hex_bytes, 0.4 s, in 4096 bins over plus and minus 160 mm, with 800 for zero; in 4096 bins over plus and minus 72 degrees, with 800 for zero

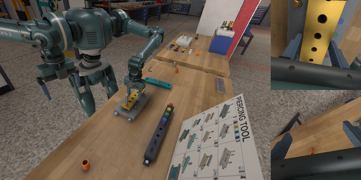R -271 343 425, -1 100 0, 68 1 74, 110. L 21 489 580, 0 100 0, -89 0 46, 56. Base. Camera 549, 4 61 79, 100 -6 0

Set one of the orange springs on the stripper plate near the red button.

8008008008008008000008008008008008008005B0800800800
